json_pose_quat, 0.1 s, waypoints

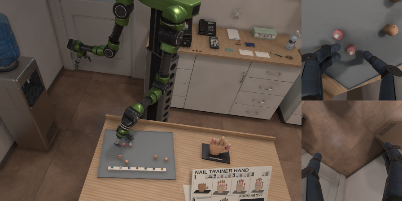R 248 -611 863, 0 0 -100, 100 0 0, 126, tips 0 -75 146, 12 74 147, -12 74 147. L 534 317 907, -1 0 -100, 100 3 -1, 45, tips 0 31 145, 12 -31 147, -12 -31 146. Base. Camera 1063 1015 2182, -52 -48 -71, -72 69 6
{"right": {"position": [0.248, -0.611, 0.863], "rotation": [0.001, -0.707, -0.707, 0.000], "gripper": 0.126, "thumb": [0.000, -0.075, 0.146], "index": [0.012, 0.074, 0.147], "middle": [-0.012, 0.074, 0.147]}, "left": {"position": [0.534, 0.317, 0.907], "rotation": [0.002, -0.696, -0.718, 0.002], "gripper": 0.045, "thumb": [0.000, 0.031, 0.145], "index": [0.012, -0.031, 0.147], "middle": [-0.012, -0.031, 0.146]}, "base": [0.000, 0.000, 0.000]}

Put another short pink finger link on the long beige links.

{"right": {"position": [0.248, -0.611, 0.864]}, "left": {"position": [0.534, 0.317, 0.891], "rotation": [0.000, -0.696, -0.718, 0.002], "gripper": 0.011, "thumb": [0.000, 0.014, 0.145], "index": [0.012, -0.013, 0.147], "middle": [-0.012, -0.013, 0.146]}}
